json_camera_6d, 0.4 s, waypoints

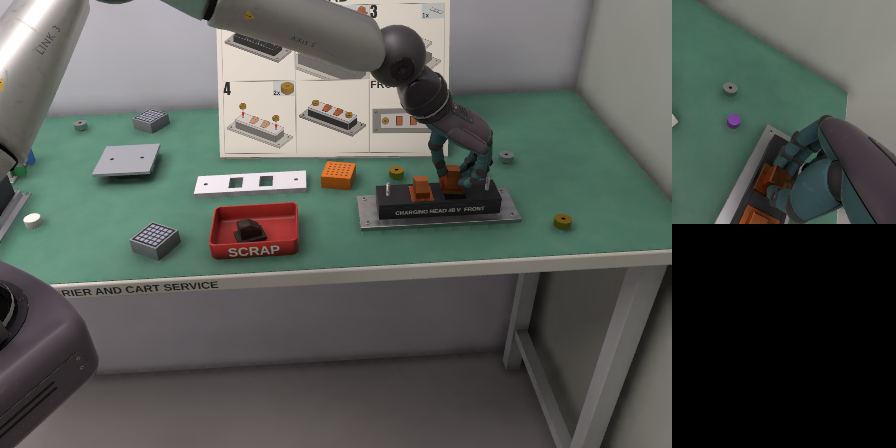R 183 -85 947, -3 68 73, 100 -2 5, 17, tips 15 29 124, 20 61 125, 4 61 125, -13 55 122, -28 57 110. Base. Camera 572, -4 -81 -59
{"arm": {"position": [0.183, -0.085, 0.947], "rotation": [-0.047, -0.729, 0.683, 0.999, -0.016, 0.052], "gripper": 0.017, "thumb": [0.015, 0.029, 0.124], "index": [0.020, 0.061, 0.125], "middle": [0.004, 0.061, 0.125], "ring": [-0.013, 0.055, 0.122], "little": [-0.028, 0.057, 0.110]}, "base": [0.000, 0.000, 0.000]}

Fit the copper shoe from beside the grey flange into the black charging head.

{"arm": {"position": [0.186, -0.079, 0.952], "rotation": [-0.073, -0.723, 0.687, 0.996, -0.021, 0.083], "gripper": 0.002, "thumb": [0.016, 0.042, 0.120], "index": [0.021, 0.054, 0.122], "middle": [0.004, 0.053, 0.122], "ring": [-0.013, 0.055, 0.122], "little": [-0.028, 0.057, 0.110]}, "base": [0.000, 0.000, 0.000]}
